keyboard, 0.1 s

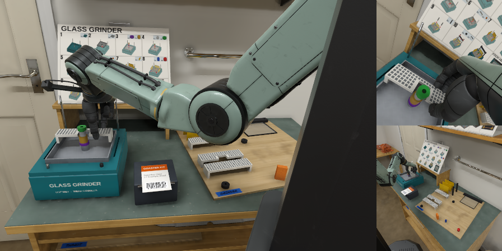R -268 361 680, -3 100 0, -11 0 99, 35, tips 19 28 149, 31 81 150, 8 82 149, -13 52 67. Base. Camera 509, 2 44 90, 100 -5 0

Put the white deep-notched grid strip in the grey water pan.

> a1 f3 x15
